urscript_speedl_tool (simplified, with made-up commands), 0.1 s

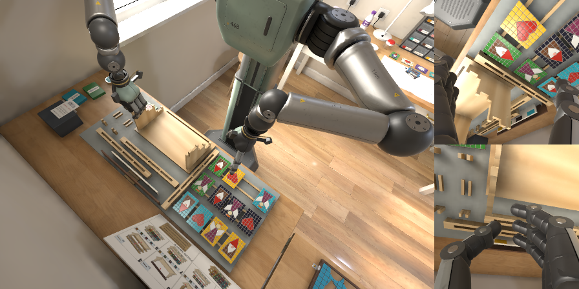R -256 690 535, 6 100 -3, 92 -7 -38, 13, tips 0 -16 144, 23 14 146, 0 15 146, -23 15 146. L 136 700 375, -18 98 2, -6 1 -100, 126, tips 0 76 145, 23 -74 147, 0 -74 147, -23 -74 147. Base. Camera 1742, 9 86 50, 99 -11 0

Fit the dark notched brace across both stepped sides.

right: speedl(in_tool([-0.122, 0.030, 0.054, 0.02, 0.03, -0.74]), a=5)
right: rq_move(246)
right: set_thumb([0.000, 0.071, -0.026])
right: set_index([0.000, -0.035, -0.013])
right: set_middle([0.000, -0.024, -0.013])
right: set_ring([0.000, -0.022, -0.014])
left: speedl(in_tool([0.000, 0.000, 0.000, 0.00, 0.00, 0.00]), a=5)
left: rq_move(0)
left: set_thumb([0.000, 0.000, 0.000])
left: set_index([0.000, 0.000, 0.000])
left: set_middle([0.000, 0.000, 0.000])
left: set_ring([0.000, 0.000, 0.000])
set_base([0.000, 0.000, 0.00])
